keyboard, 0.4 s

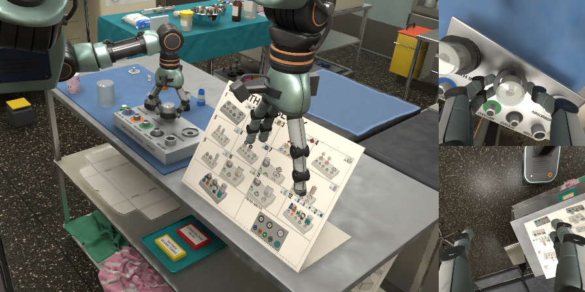R 109 372 604, 0 100 0, -34 0 94, 126, tips 0 -75 146, 12 74 147, -12 74 147. L -120 655 1309, -1 100 0, 93 1 -37, 47, tips 0 31 145, 12 -34 147, -12 -32 147. Base. Camera 736, 3 51 86, 100 -6 0

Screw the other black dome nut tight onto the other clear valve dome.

L> a2 s1 i1 e49 x15
